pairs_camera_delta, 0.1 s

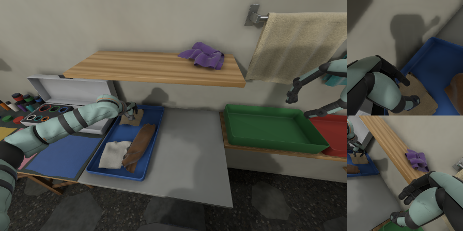R 245 -19 239, -19 61 77, -34 -77 53, 24, tips 13 21 104, 18 58 105, 3 58 105. L -202 -1 655, 5 60 80, -20 79 -58, 12, tips 13 -22 104, 13 -57 105, 6 -37 62. Base. Head 9 36. Camera 546, -3 -70 -71

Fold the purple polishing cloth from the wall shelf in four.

R: position x=+0 y=+0 z=+0 grip=-1 thumb thumb_x=+0 thumb_y=+0 thumb_z=+0 index index_x=+0 index_y=+1 index_z=+0 middle middle_x=+0 middle_y=+0 middle_z=+0 | L: position x=+15 y=+20 z=-26 rotation rx=+1.5 ry=+1.4 rz=+0.7 grip=-1 thumb thumb_x=+0 thumb_y=+0 thumb_z=+0 index index_x=+0 index_y=+0 index_z=+0 middle middle_x=-1 middle_y=+0 middle_z=+1 | base forward=+0 left=+0 turn_left=+0.0 | head pan=+0.0 tilt=+0.1
